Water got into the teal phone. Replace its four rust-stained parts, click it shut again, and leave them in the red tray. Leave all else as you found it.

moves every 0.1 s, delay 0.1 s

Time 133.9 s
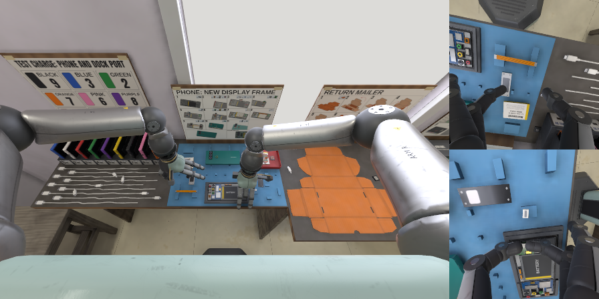C554 R519678325498600499496499400003t500488629i523579644m500509631r477582644e585571316 L450663331501600499401501488061t500540645i523397629m500462647r477397629e389562304 E500554

R500499499i500501500
Rt500499500i500499500
Rt500498500i500499500m500502500
R500498499t500497500m500503500
R500497499t500497500m500504500
R500494499i500506497r500505497
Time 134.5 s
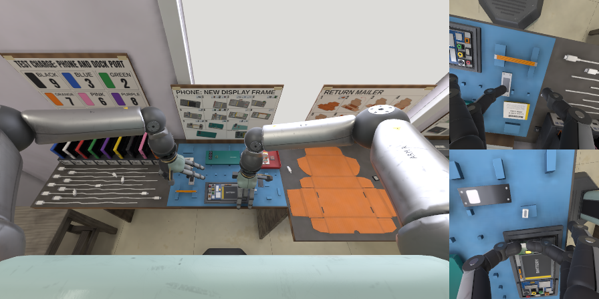C554 R519678325498600499496499400008t500486628i523579644m500512631r477582644e585571316 L450663331501600499401501488061t500540645i523397629m500462647r477397629e389562304 E500554

R501492499t500498500i500512494r500511493
R501490499i500518489r500512492
R501489499i500516490r500512492
R500492499i500512491r500511491
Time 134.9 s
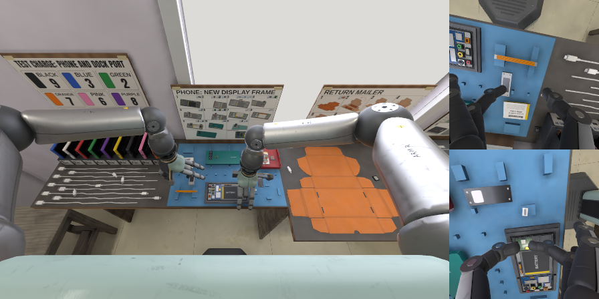C554 R519674325498600499496499400012t500484628i523592637m500514631r477592638e586569316 L450663331501600499401501488061t500540645i523397629m500462647r477397629e389562304 E500554

Ri500507494r500508493
Ri500504496
Rr500502498
Ri500502499r500505496
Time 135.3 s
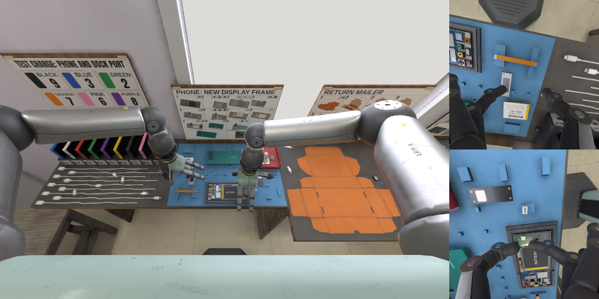C554 R519673325498600499496499400013t500484628i523601630m500514631r477597634e586568316 L450663331501600499401501488061t500540645i523397629m500462647r477397629e389562304 E500554

hold
hold
hold
Rr500502498
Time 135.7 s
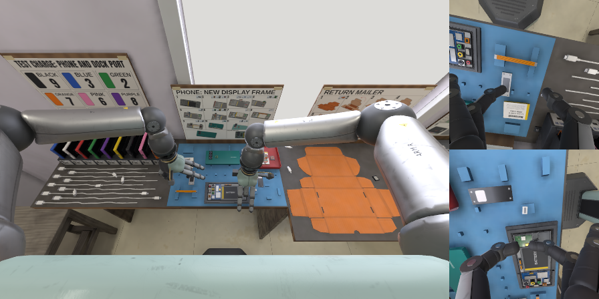C554 R519673325498600499496499400013t500484628i523603629m500514631r477601631e586568316 L450663331501600499401501488061t500540645i523397629m500462647r477397629e389562304 E500554

R501500499
hold
Rr500502498
hold
Rr500503497
hold
R500503499
R500508499501499499500
R500509499
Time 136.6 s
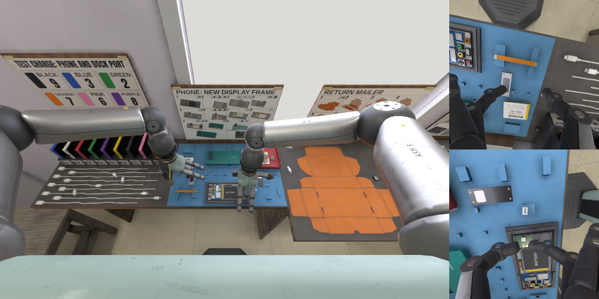C554 R519675325498600499497499400013t500484628i523603629m500514631r477601631e585570316 L450663331501600499401501488061t500540645i523397629m500462647r477397629e389562304 E500554

R500507500501500499500
R500506500501500499500
R499504499
hold
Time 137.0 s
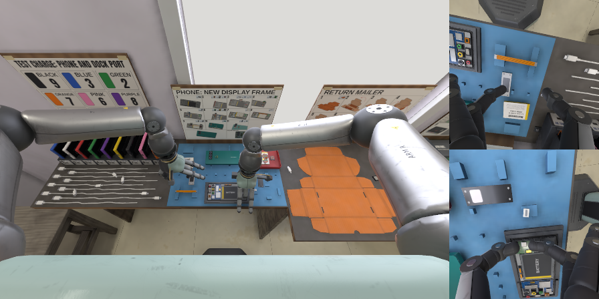C554 R519678325500600500497500400013t500484628i523603629m500514631r477601631e584571316 L450663331501600499401501488061t500540645i523397629m500462647r477397629e389562304 E500554

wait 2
Rt500503501m500496500r500502498
R501500499t500505501m500495500
Rm500495500
Rt500505500m500495500
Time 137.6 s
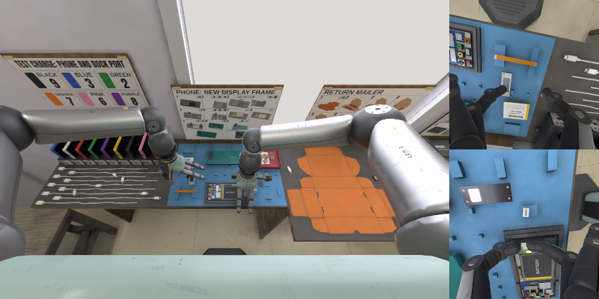C554 R519678325500600500497500400005t500487629i523603629m500510631r477600632e584571316 L450663331501600499401501488061t500540645i523397629m500462647r477397629e389562304 E500554

Rt500504500m500495500
Rt500499499m500499499
Rt500501498i500498501m500495497r500501499
Rt500502497i500495504m500495496r500498502
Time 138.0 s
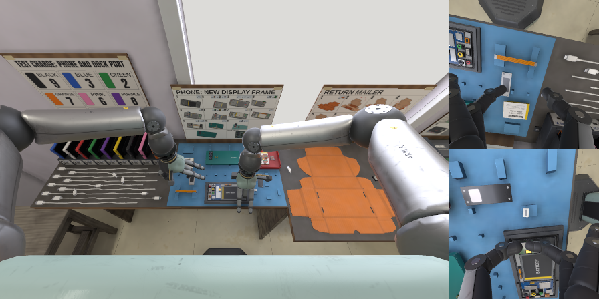C554 R519678325500600500497500400003t500488629i523602630m500509631r477600632e584571316 L450663331501600499401501488061t500540645i523397629m500462647r477397629e389562304 E500554

Rt500503498i500494505m500494497r500496503
Rt500504498i500494505r500495504
Ri500494505r500494504
Ri500494505m500494497r500493505
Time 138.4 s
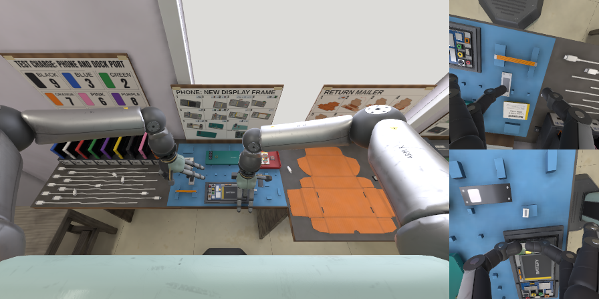C554 R519678325500600500497500400003t500488629i523595635m500509631r477594636e584571316 L450663331501600499401501488061t500540645i523397629m500462647r477397629e389562304 E500554

Ri500493505r500493504
Ri500494504r500493504
Ri500497502r500494504
R500498499499499500500i500497502r500493504
